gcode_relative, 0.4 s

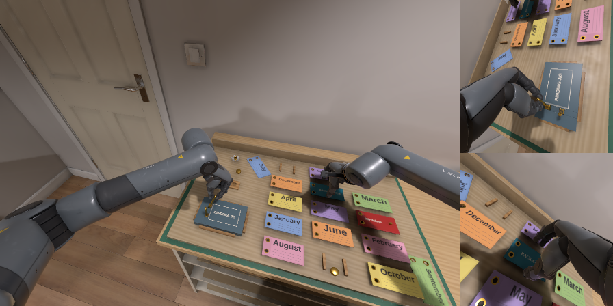R 577 -342 58, 0 0 -100, 97 -23 0, 64, tips 17 7 124, 27 87 125, 6 87 125, -13 40 67. L 509 65 73, -23 29 -93, -46 81 37, 0, tips 16 -37 123, 24 -54 125, 6 -45 63, -14 -43 56. Base. Camera 133 2 623, 73 2 -68, 3 -100 0

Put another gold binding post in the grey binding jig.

T1 G91 G1 X0.0 Y0.0 Z0.0 A0.0 B0.0 C0.0 S63.9
T2 G91 G1 X-1.9 Y2.4 Z0.4 A-5.0 B-3.3 C0.1 S0.4
